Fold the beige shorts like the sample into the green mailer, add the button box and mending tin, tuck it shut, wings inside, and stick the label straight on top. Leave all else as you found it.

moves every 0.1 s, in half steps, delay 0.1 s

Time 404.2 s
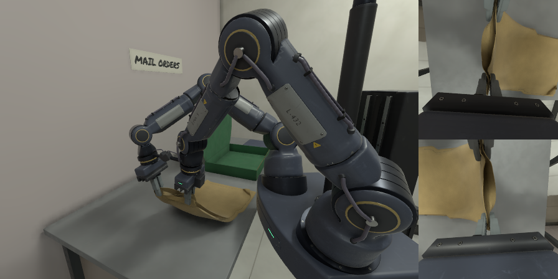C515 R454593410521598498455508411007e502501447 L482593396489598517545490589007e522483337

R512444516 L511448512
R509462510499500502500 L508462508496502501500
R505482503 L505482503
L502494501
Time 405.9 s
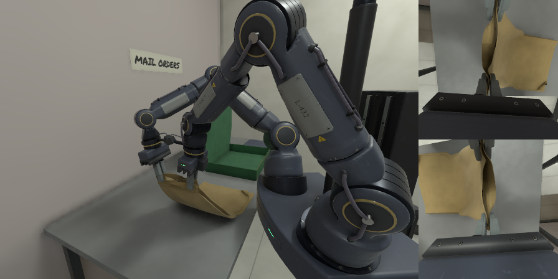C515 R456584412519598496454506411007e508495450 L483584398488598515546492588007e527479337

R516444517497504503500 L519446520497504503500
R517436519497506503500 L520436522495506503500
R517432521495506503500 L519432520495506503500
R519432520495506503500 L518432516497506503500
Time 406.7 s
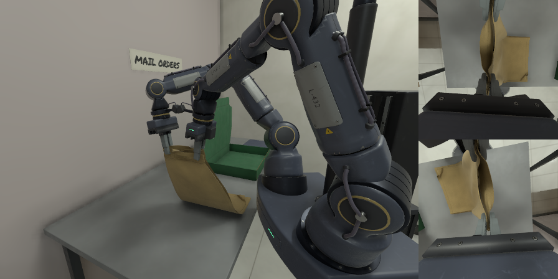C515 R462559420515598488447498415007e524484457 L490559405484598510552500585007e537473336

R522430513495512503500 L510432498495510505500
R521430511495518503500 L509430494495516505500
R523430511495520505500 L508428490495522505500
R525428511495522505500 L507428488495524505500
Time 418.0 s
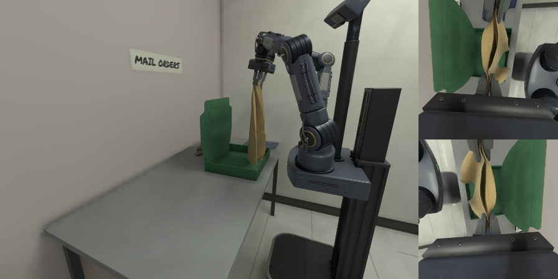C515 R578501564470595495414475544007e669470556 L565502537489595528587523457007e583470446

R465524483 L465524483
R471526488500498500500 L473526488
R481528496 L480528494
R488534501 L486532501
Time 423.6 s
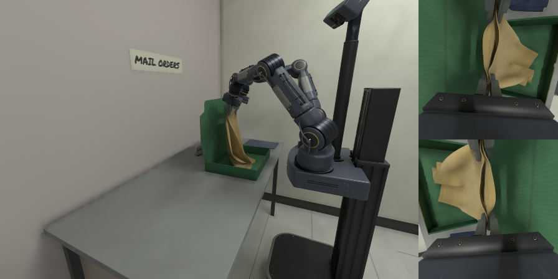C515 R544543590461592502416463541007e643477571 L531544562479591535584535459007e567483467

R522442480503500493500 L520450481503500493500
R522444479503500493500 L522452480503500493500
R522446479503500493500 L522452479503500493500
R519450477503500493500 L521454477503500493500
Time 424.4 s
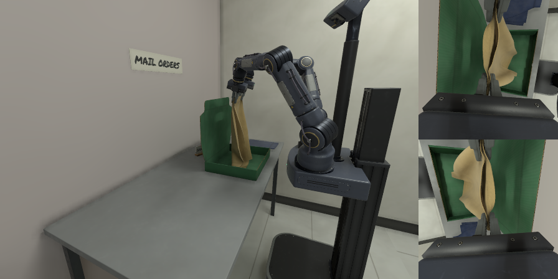C515 R553522581470595505413470539007e647474565 L539525554488591539587528460007e570478457

R521454468503502493500 L521460468501500494500
R523456466503502493500 L523460466501502494500
R522458464503500493500 L522462464503502493500
R521458460503500493500 L524464462503500493500
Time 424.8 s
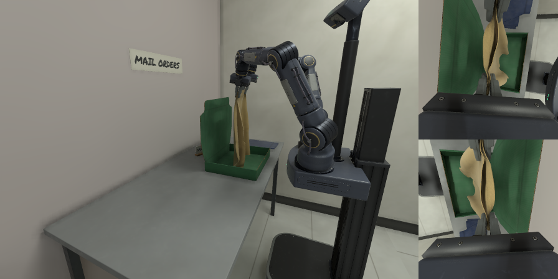C515 R558512574475597507412474539007e649472563 L544516546494591540588524459007e573474449

R523458458503500493500 L523464458503500493500
R523462460501502494500 L521468460501502494500
R519470467501502494500 L519474467501502496500
R513480476 L513482476501500496500
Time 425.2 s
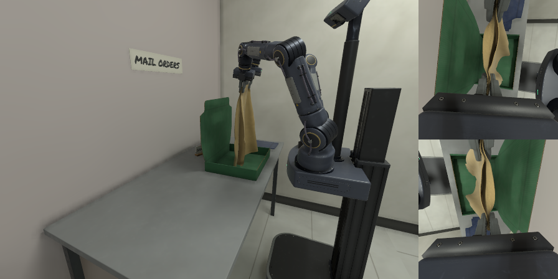C515 R562504565480598509411478540007e648471561 L548509538498591542589521459007e577472442

R507490486 L507490488
hold
hold
R502498500
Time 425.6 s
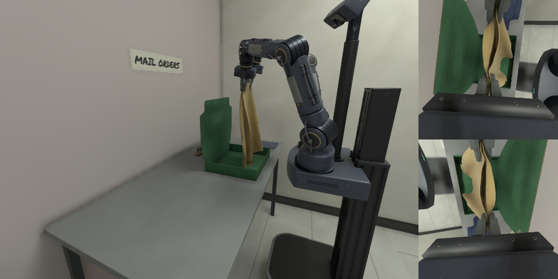C515 R563503564480598509411478540007e648471560 L549508537499591542589520460007e577472441

hold
hold
hold
hold
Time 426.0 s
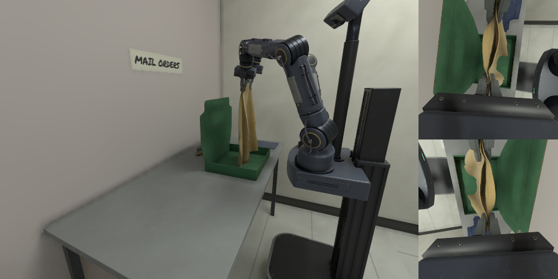C515 R563503564480598508411478540007e648471560 L549508537499591542589520460007e577472441

hold
hold
hold
hold
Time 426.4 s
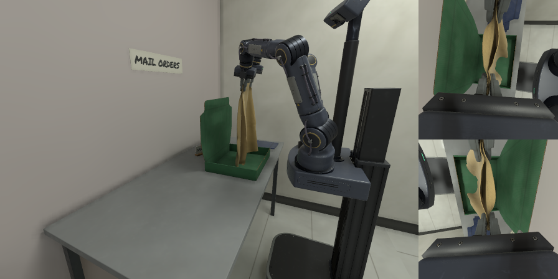C515 R563503564480598508411478540007e648471560 L549508537499591542589520460007e577472441

hold
hold
hold
hold
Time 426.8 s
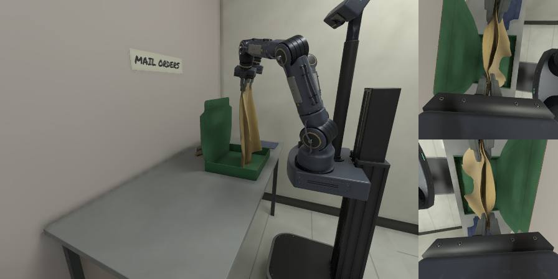C515 R563503564480598508411478540007e648471560 L549508537499591542589520460007e577472441

hold
hold
hold
hold
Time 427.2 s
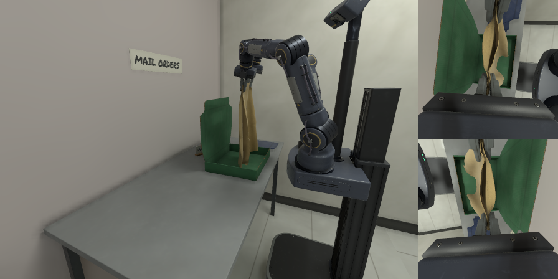C515 R563503564480598508411478540007e648471560 L549508537499591542589520460007e577472441

hold
hold
hold
R506508499 L504508499500502500500
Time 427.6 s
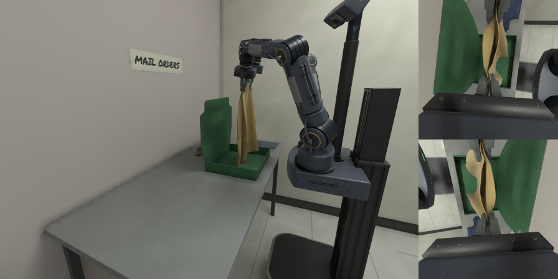C515 R563503564480598508411478540007e648471560 L549508537499591542589520460007e577472441

R511520502501504498500 L505520503500504500500
R511528504501506498500 L505530505500506500500
R509534504500508500500 L503536505500506500500
R502536501500508502500 L499536504500506500500
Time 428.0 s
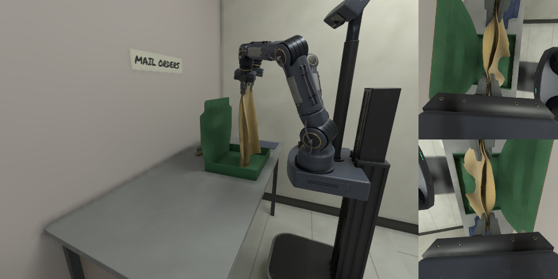C515 R564509565481598510412479543007e651471560 L550514538500591542588520456007e576472441

R496532501500506502500 L490532502500506502500
R484526502500504502500 L478528503500506502500
R476526504501504504500 L470526505501504504500
R470526505501506504500 L464526506501504504500
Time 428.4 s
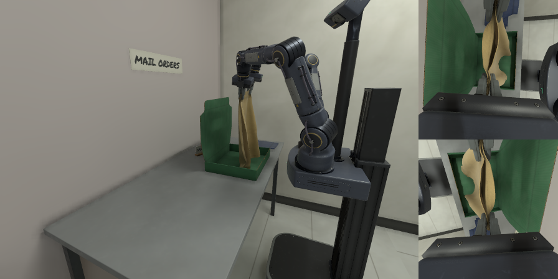C515 R561516566480597511414477546007e650471561 L545521540500591542586521453007e573474442

R470526505501504504500 L466524506501504504500
R470524505503502505500 L467522508501502504500
R471524507503500505500 L469522507501500506500
R471524507501500506500 L469522507501500506500
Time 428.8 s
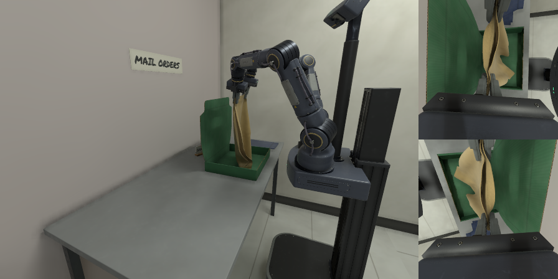C515 R554522567477596513416474547007e646472562 L537527542498590543584524452007e570476445

R469524509501500506500 L469522507501500506500
R470524511501500506500 L469522509501498506500
R472522513501500506500 L472522511501498506500
R472524513501498506500 L474522512501500506500
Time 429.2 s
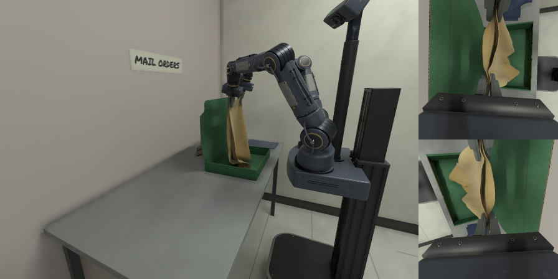C515 R547527570473595513417470547007e642473563 L531532544495590543584527452007e568477447

R475526514501498506500 L474524512501500506500
R477528516499498506500 L476524514501498506500
R479526517499498506500 L481524517499498506500
R482526521501498506500 L484522518499498506500
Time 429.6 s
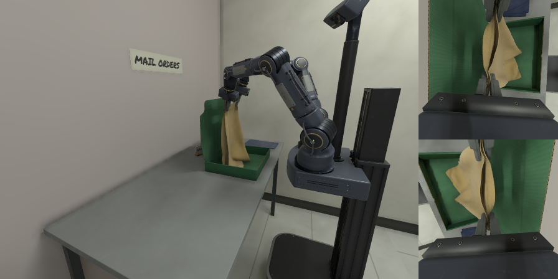C515 R542533573469594513417467546007e639475565 L525537547491590544583531453007e565479450

R484528520501498506500 L484522518501498506500
R487520515 L487518513501498504500
R492514510 L492512510
R497506505500500502500 L499504504500500502500
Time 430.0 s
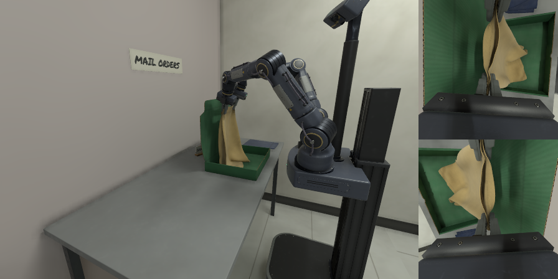C515 R538539578466593513418464545007e636477567 L522543552488589543582534454007e562482455

L502500500
hold
hold
hold
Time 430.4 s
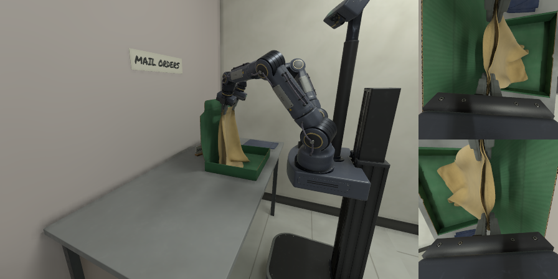C515 R538540578466593513418464544007e636477567 L522543552487589544582534454007e562482455

hold
hold
hold
hold
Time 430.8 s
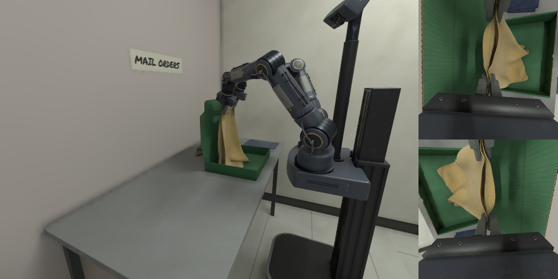C515 R538540578466593513418464544007e636477567 L522543552487589544582534454007e562482455

hold
L501498498500500502500
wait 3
R504490507502502501500 L504492507502500500500
R508480517 L506486519504502499500
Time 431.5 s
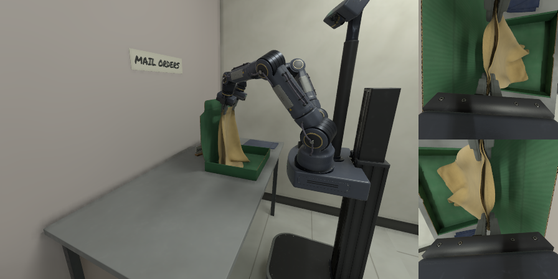C515 R538539579466593513418463545007e636477567 L522542552487589544582535455007e563482455

R512472526504502499500 L511480528504504499500
R516470533506504499500 L512478534506502499500
R514474536508504498500 L513482538508502498500
R517478537506504499500 L513486540506504501500
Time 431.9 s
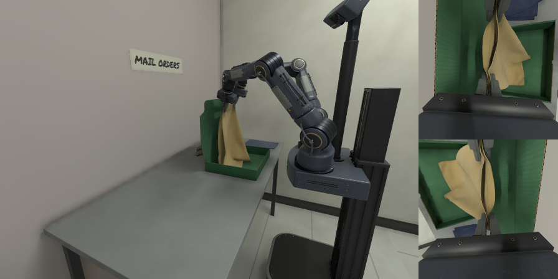C515 R540534585467593517419463545007e638476567 L523539559489587547582535455007e562483458

R514488536 L513490538504502501500
R516494535 L515494538
R516498535500500502500 L516498535499500502500
R517498539 L517500537
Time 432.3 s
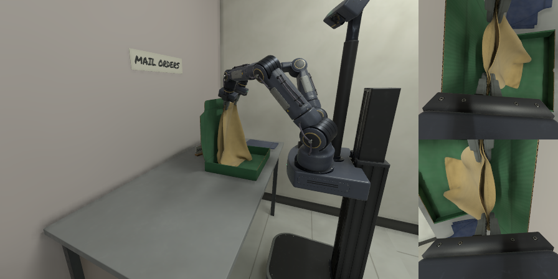C515 R543532594467593519419462545007e640476568 L527538569489587549581536454007e562486467

R517500539499500502500 L519498537499498502500
R517500537497498503500 L516498535499498502500
R517502539 L519498537499500502500
R517504537499500502500 L519500537499500502500
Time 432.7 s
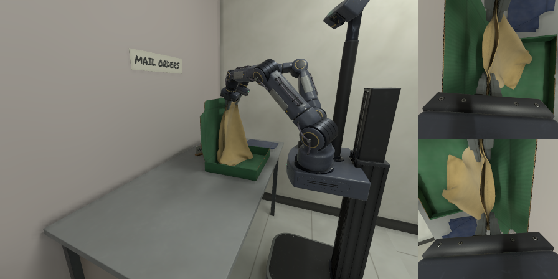C515 R547533603466592517419462545007e642477570 L531538578487587547581537454007e565489476

R515504529499500502500 L515500527499498502500
R511502520 L510498516
R506500509 L506498507
R502498500500500500500
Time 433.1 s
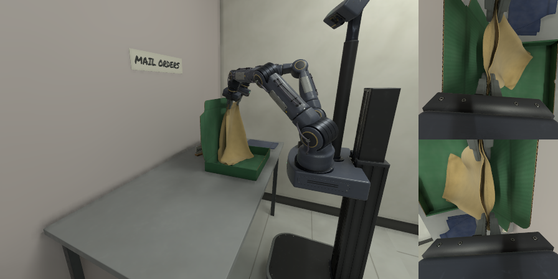C515 R549534609465592516420462545007e644477571 L533538583486588546581537455007e566490480

hold
L501496496
hold
hold
hold
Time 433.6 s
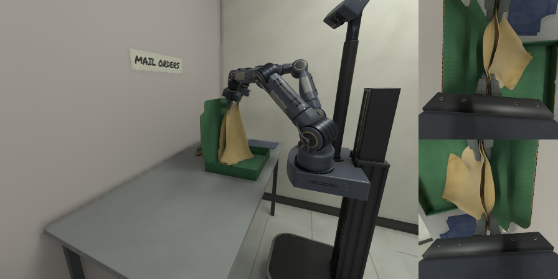C515 R549534609465592515420462546007e644477572 L533538583486587547581537455007e566491481

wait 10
R504486491500500500500 L504486491498504499500
R507474484500500498500 L509474484498506499500
R509462477499498496500 L513464476499508496500
R512454471499498496500 L514456470499512494500
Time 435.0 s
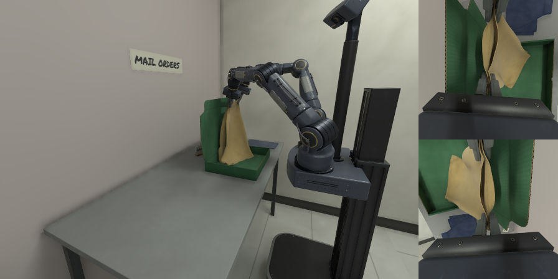C515 R550530606466593514419463545007e644477570 L534533580490588546580535451007e566489479

R513454468499498494500 L515456468497512495500
R515458468499498494500 L517460465497512497500
R515464468499498494500 L519466465497512495500
R516466463499498496500 L518468463497510495500
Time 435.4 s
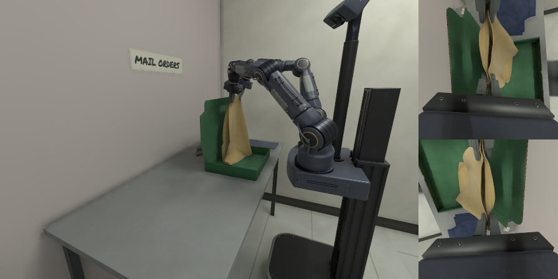C515 R553521600470594513417467544007e645475568 L538525573497589545576531443007e566487475

R516470461499498496500 L518472461497508497500
R516474463497498497500 L519474459497506497500
R518476461497498497500 L521476456497504497500
R517478459497498497500 L521478456497504497500
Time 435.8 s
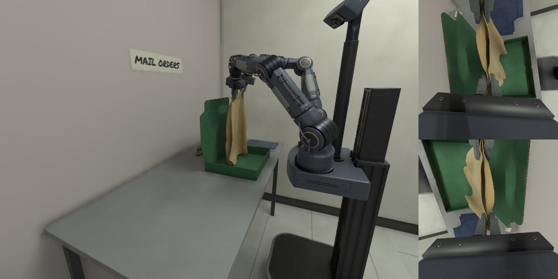C515 R556515592472595511415470543007e648474566 L541520565501590543574528439007e567483468

R518478455499496496500 L521478456497504497500
R520480454499496496500 L522478454497504497500
R520482454497498497500 L524482451497504497500
R520484454497498497500 L523484449497504497500
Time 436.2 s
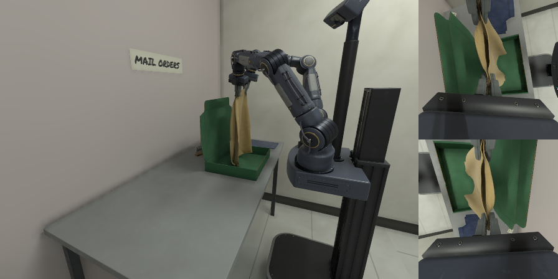C515 R560511583474596509413473542007e651472563 L546516556505591541573525437007e569479459

R522488452499498496500 L525486449497504497500
R521490450499498494500 L525490449495504497500
R517492459 L521494458498504499500
R512496473498498499500 L514496470498504499500
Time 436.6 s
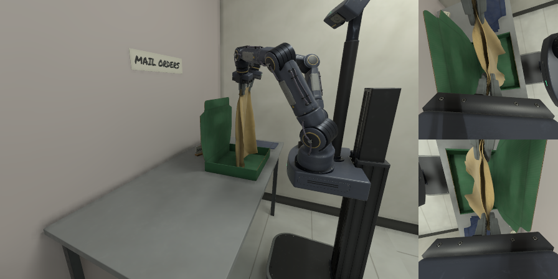C515 R564509573477597507412476541007e654471561 L551514546508592539572522434007e571476450

R507498486 L507498484
hold
L501498498
hold
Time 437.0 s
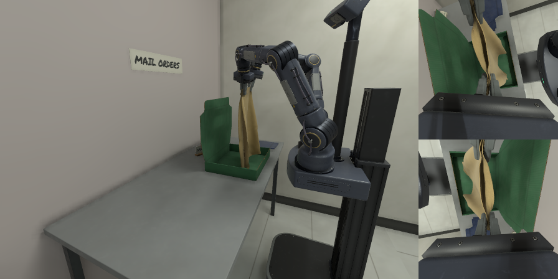C515 R565510571477597506412476541007e654471561 L551514544508592538572521433007e572475449

hold
hold
hold
hold
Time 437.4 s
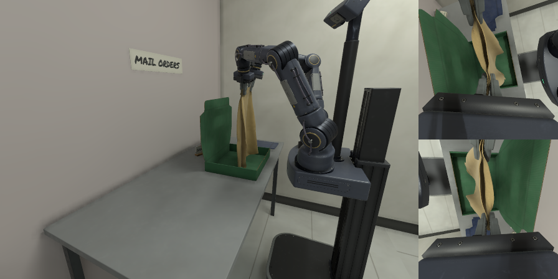C515 R565510571477597506412476541007e654471561 L551514544508592538572521433007e572475449

hold
hold
L503498497
hold
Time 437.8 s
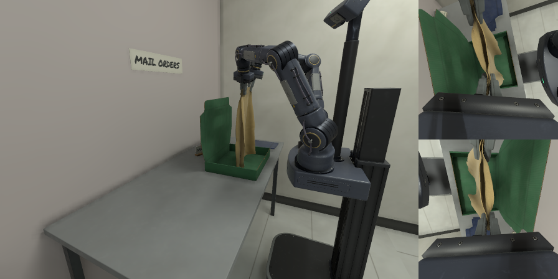C515 R565510571477597506412476541007e654471561 L551514544508592538572521433007e572475449

hold
hold
hold
hold
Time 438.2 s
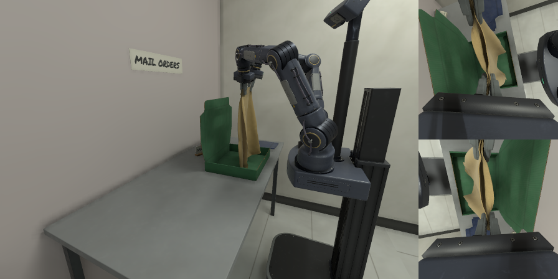C515 R565510571477597506412476541007e654471561 L551514544508592538572521433007e572475449

hold
hold
hold
hold
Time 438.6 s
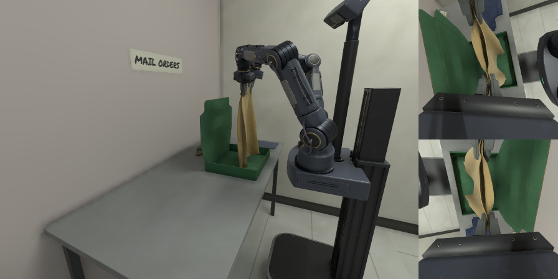C515 R565510571477597506412476541007e654471561 L551514544508592538572521433007e572475449

hold
hold
hold
R503498497
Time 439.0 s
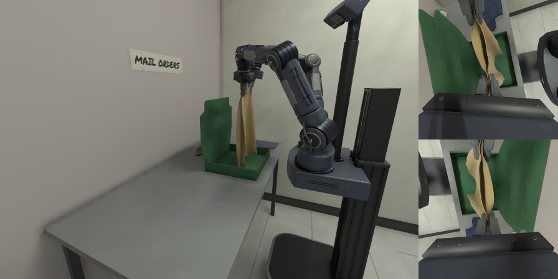C515 R565510571477597506412476541007e654471561 L551514544508592538572521433007e572475449

R510498489 L508498490
R516500482 L516500480
R521502475 L521502475502500500500
R519504475501498498500 L520504473
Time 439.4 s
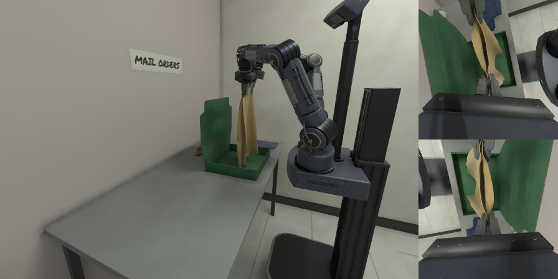C515 R567510568477597506412476541007e657471560 L554514541508592539572521434007e573474445

R510506481 L510508479500498500500
R499510488 L499510488500498500500
R491516496 L488516494500496502500
R484522500500500502500 L482522500500496502500
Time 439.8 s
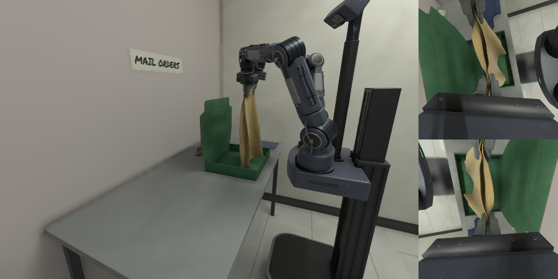C515 R567513566478597507411477540007e657471560 L554517538507592539573522435007e575473442

R478524503 L478524503500496500500
R477526505 L477526505502496500500
R479524507502500501500 L479524507502496501500
R482520510502498501500 L483520508500494502500
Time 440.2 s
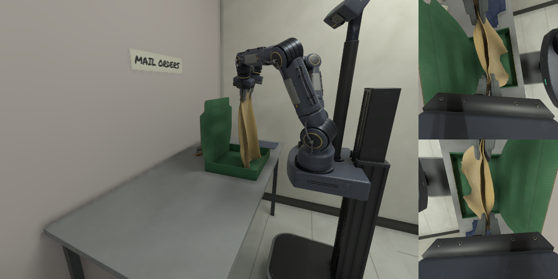C515 R562519567477597507411476540007e654471561 L549523540506591540575523438007e573474443

R487518513501496504500 L488518511501492504500
R490516519501496504500 L493516516503490503500
R493514524503496503500 L497514521503490503500
R494514526503496503500 L497514523502490501500
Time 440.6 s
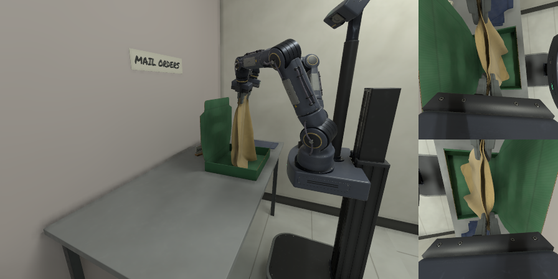C515 R560522571474596507411474537007e653472562 L547527543501591541578525443007e572475444

R494514528500496502500 L500514525502490501500
R495512530500494502500 L500514527503490503500
R497512530503494503500 L500512527503490503500
R496512528503496503500 L502512526503490503500
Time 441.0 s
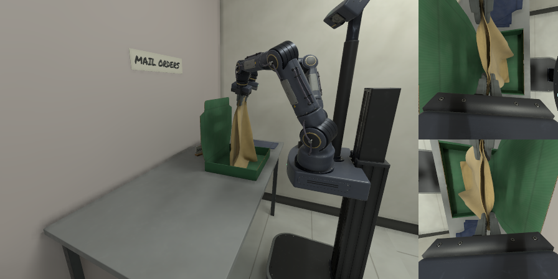C515 R558526578472596507410471533007e652472563 L546531550496590543582527450007e572475450

R498512525501496504500 L500512525500490502500
R496514526500496502500 L499514523500490502500
R496514526500496502500 L499514523500490502500
R496512526500496502500 L499512523500490502500
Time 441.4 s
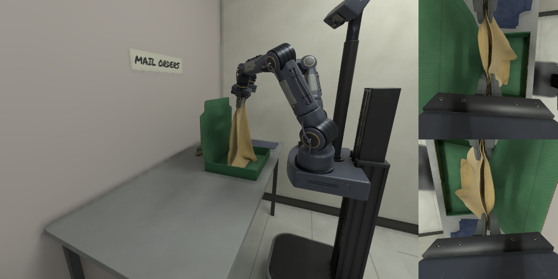C515 R556530584470595506410470530007e651473565 L546534556492590543585529456007e572476455

R496512526501496504500 L499512523501490504500
R496512526501496504500 L502510524501492504500
R498512525500496502500 L502510524500492502500
R497512523500496502500 L499510523500490502500
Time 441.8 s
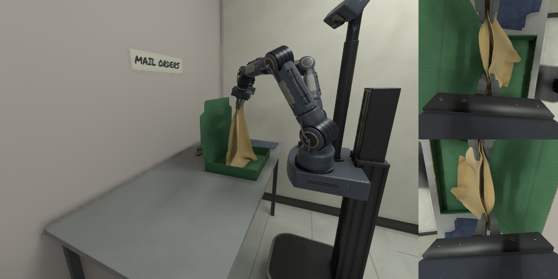C515 R555533591468595505409468528007e650474567 L545537562487590542587530462007e572477461

R498510519500496502500 L500508518500492502500
R501504512 L502504510500494502500
R501500504 L502502501
hold
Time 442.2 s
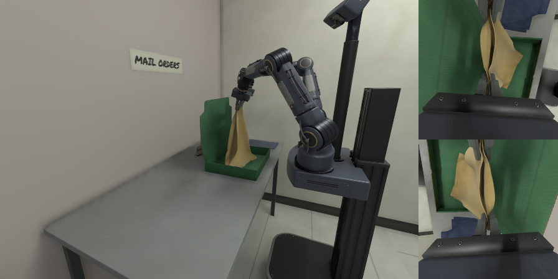C515 R555535594467594505409467526007e649475568 L545538565484590541589531466007e573478464

L501498498502500500500
hold
hold
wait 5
R494498501502498501500 L494498499500498502500
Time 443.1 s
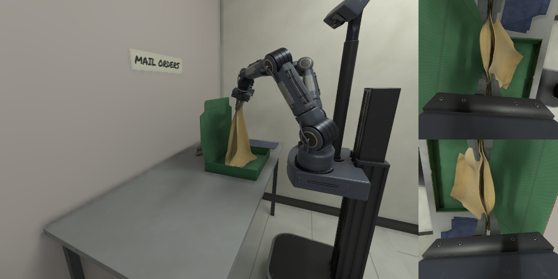C515 R555535594467594505409467526007e649475568 L545538565484590542589531466007e573478464

R487498505503498503500 L486498503
R479498507501498504500e487510515 L479500507503496503500
R473500508503498505500 L473500508503496505500
R474500510503500505500 L471502509503496505500
